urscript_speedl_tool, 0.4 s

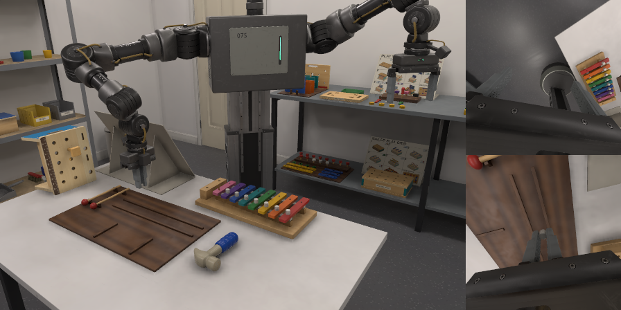R -324 536 1144, 0 100 0, 59 1 81, 13. L 498 242 1049, 0 100 0, -99 0 -14, 110. Base. Camera 643, -1 36 93, 100 3 0

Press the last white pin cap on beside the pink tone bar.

speedl(in_tool([-0.166, 0.158, 0.000, 0.00, 0.00, 0.00]), a=5) # right
rq_move(255) # right
speedl(in_tool([0.000, 0.000, 0.000, 0.00, 0.00, 0.00]), a=5) # left
rq_move(0) # left
set_base([0.000, 0.000, 0.000])
